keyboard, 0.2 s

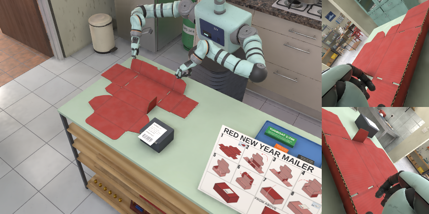R -137 1006 1400, -2 100 -8, -21 -9 -97, 17, tips 14 19 91, 14 60 91, 5 37 63. L 125 1006 1212, -7 100 -3, 89 8 45, 16, tips 14 -19 91, 14 -60 92, 5 -37 62. Base. Camera 1102, 0 71 70, 100 -1 0

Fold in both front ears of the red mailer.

R> d1 f1 w7 e1 x1
